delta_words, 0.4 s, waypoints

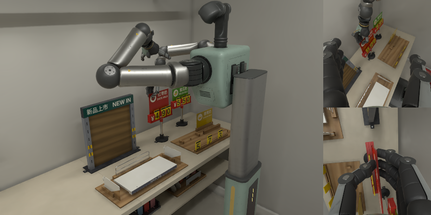R -81 532 1784, -27 96 -9, -69 -13 71, 0, tips 0 -9 144, 23 6 146, 0 6 146, -23 6 146. L -38 217 1488, 22 52 82, 95 6 -29, 126, tips 0 76 145, 23 -74 147, 0 -74 147, -23 -74 147. Base. Camera 898, -1 33 94, 100 2 0

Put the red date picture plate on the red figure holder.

R down 10 tipaway 0t500525485i500486493m500487493r500487493 L right 1 away 1 tipaway 0 B500500500
